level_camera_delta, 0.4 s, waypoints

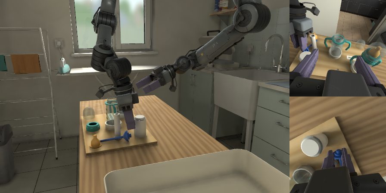R -54 297 719, 17 98 0, 5 -1 -100, 22. L -12 199 897, -86 42 -29, -32 0 95, 94. Base. Camera 375, 0 26 97, 100 1 0

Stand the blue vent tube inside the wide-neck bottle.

R506538500500500500500 L500500500
